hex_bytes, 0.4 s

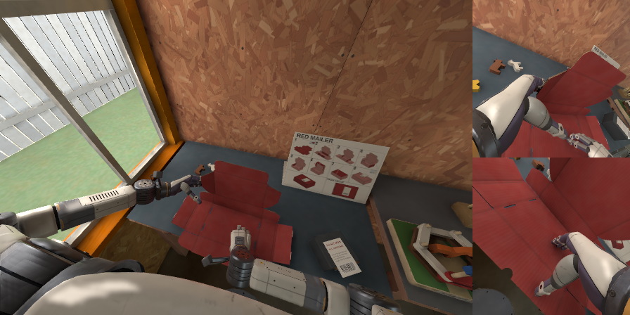R 0 732 193, 0 100 0, 3 0 100, 96, tips 15 -12 123, 21 106 124, 4 107 125, -13 107 121, -28 104 102. L -138 584 370, 89 40 -24, -18 -16 -97, 96, tips 15 12 123, 21 -107 124, 4 -107 126, -12 -107 122, -28 -104 102. Camera 749, 0 72 70, 100 0 0

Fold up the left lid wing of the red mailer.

8008008008008008000008008008008008008008057ED8008008008008008008006B8AA083597B753B3900080080080080680D801800800800800800800800800800
